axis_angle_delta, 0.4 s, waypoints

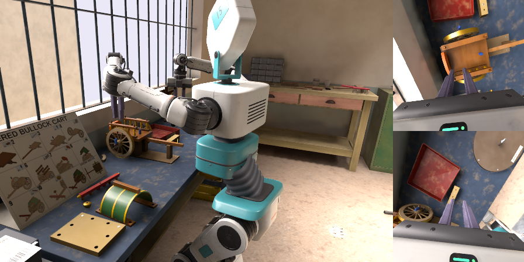R 450 -200 988, 0 0 -100, -87 -49 0, 26. L 570 115 988, 0 -2 -100, -99 -13 1, 26. Base. Camera -435 969 1334, 52 -80 -31, -83 -56 4

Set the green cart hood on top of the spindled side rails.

right position: 0.0 0.0 0.0; rotation: -0.74 -0.60 -0.29 0.1
left position: -11.7 7.6 -0.7; rotation: -0.13 0.12 -0.98 24.0
base: 0.0 0.0 0.0
